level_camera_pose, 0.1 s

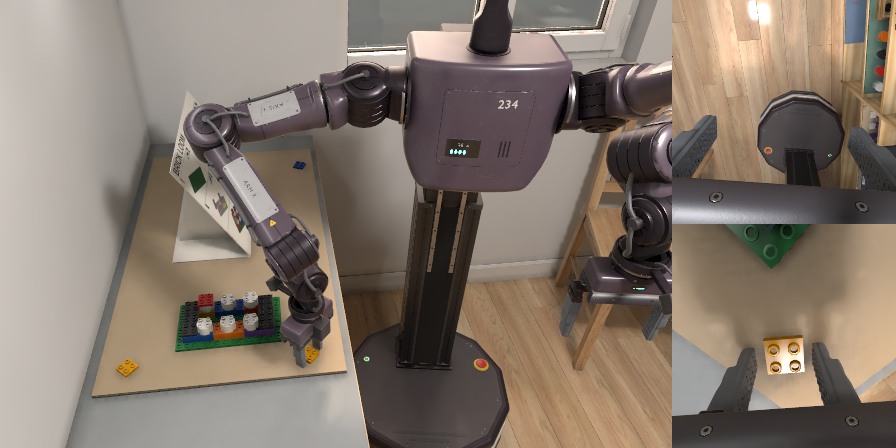R -52 908 721, 1 100 0, 57 0 82, 46. L 400 617 534, 0 100 0, -100 0 6, 110. Base. Camera 1730, 0 62 78, 100 0 0
R487727430501600500557500582046 L600654384500600500400500506110 B500500500

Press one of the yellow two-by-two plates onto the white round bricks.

R487727430501600500557500582006
